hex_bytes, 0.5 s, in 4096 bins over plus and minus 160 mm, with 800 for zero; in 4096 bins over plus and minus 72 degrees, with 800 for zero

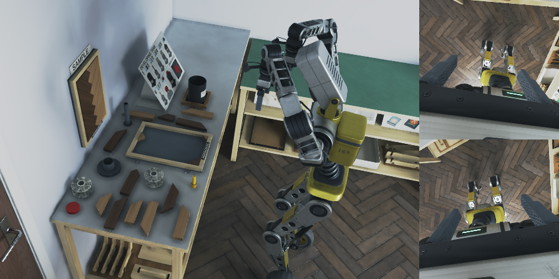R 408 1009 1514, 0 100 0, 37 0 93, 110. L 273 972 1280, 0 100 0, 37 0 93, 110. Base. Camera 1506, 4 68 73, 100 -6 0

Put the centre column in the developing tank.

8008008008008008000008008008008008008000008D0802863
